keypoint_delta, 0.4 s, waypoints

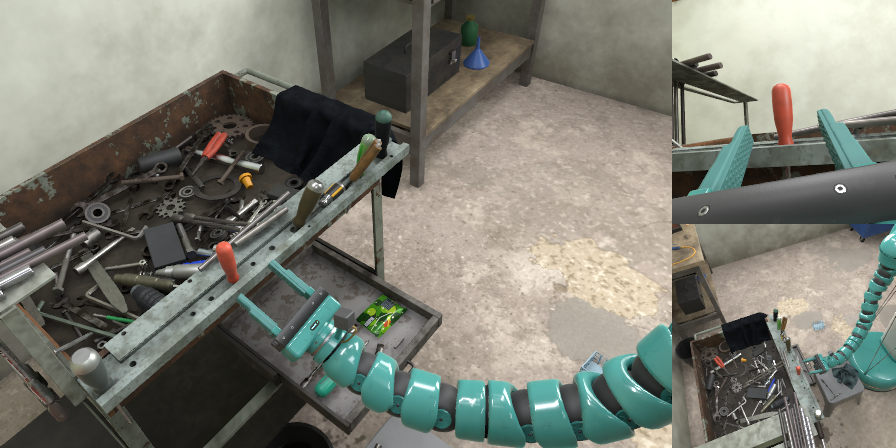R -175 657 552, -72 -49 49, 61 -11 79, 64. Camera 1136, -6 69 72, 100 8 0

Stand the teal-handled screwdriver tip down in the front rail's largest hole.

R554540533472598454431551464
